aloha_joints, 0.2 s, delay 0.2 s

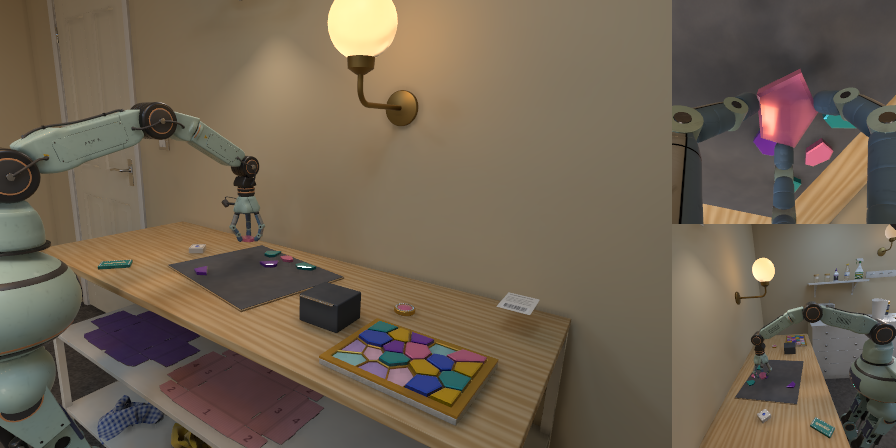R joints 4 61 56 0 58 11, 668 -49 97, 2 -1 -100, 97 -26 2, 49, tips 0 -30 147, 30 17 146, -28 16 146. Torso joints 321. Base. Camera -327 -1147 493, 79 57 -23, 59 -81 2
[0.071, 1.065, 0.972, -0.004, 1.018, 0.193, 0.34, 0.000, -0.030, 0.147, 0.030, 0.017, 0.146, -0.028, 0.016, 0.146, 0.321, 0.000, 0.000, 0.000]

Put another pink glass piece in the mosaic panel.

[0.234, 0.924, 1.271, -0.012, 0.852, 0.340, 0.24, 0.000, -0.022, 0.144, 0.018, 0.011, 0.143, -0.018, 0.010, 0.143, 0.321, 0.000, 0.000, 0.000]
